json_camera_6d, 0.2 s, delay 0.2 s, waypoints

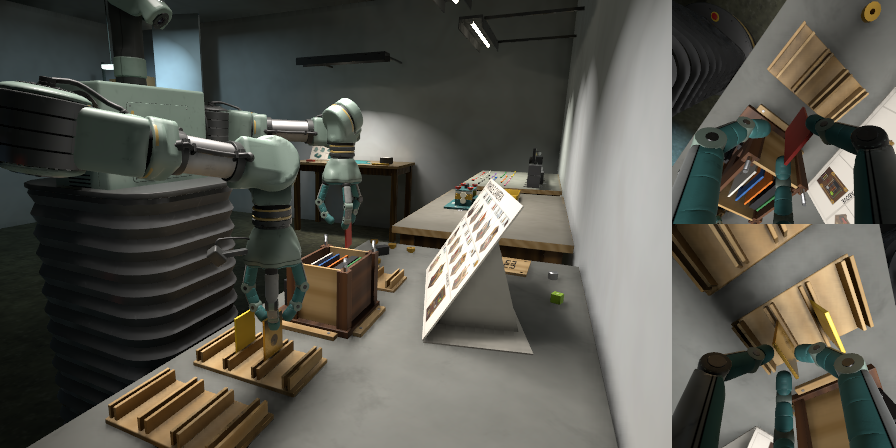R -98 147 684, 0 98 22, -7 -22 97, 26, tips 0 -21 146, 18 11 147, -18 11 146. L 13 -10 1033, -1 97 22, 71 -15 69, 47, tips 0 34 146, 21 -12 144, -30 -19 147. Base. Camera 387, 1 -98 -22
{"right": {"position": [-0.098, 0.147, 0.684], "rotation": [-0.997, 0.011, -0.070, -0.071, -0.220, 0.973], "gripper": 0.026, "thumb": [0.000, -0.021, 0.146], "index": [0.018, 0.011, 0.147], "middle": [-0.018, 0.011, 0.146]}, "left": {"position": [0.013, -0.010, 1.033], "rotation": [-0.709, -0.164, 0.686, 0.706, -0.150, 0.693], "gripper": 0.047, "thumb": [0.000, 0.034, 0.146], "index": [0.021, -0.012, 0.144], "middle": [-0.030, -0.019, 0.147]}, "base": [0.000, 0.000, 0.000]}

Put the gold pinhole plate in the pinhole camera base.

{"right": {"position": [-0.098, 0.149, 0.685], "rotation": [-0.997, 0.012, -0.074, -0.075, -0.220, 0.973], "gripper": 0.018, "thumb": [0.000, -0.017, 0.146], "index": [0.014, 0.008, 0.147], "middle": [-0.014, 0.009, 0.146]}, "left": {"position": [0.013, -0.010, 1.032], "rotation": [-0.704, -0.163, 0.691, 0.710, -0.149, 0.689], "gripper": 0.032, "thumb": [0.000, 0.027, 0.145], "index": [0.020, -0.012, 0.144], "middle": [-0.023, -0.008, 0.144]}, "base": [-0.001, 0.000, 0.000]}
